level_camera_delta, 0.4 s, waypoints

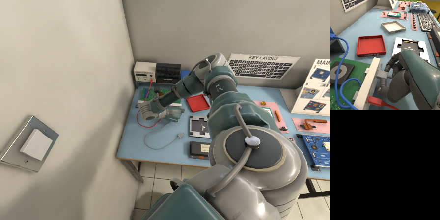R 57 691 472, 13 83 55, 98 -3 -18, 7, tips 19 31 107, 18 61 109, 7 45 63, -10 43 56, -22 41 51. Base. Head -42 55. Camera 718, 0 82 57, 100 0 0

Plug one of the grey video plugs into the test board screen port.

R502500500501500500493t504526483i506474480m500500501r500500500l500500501 B500500500
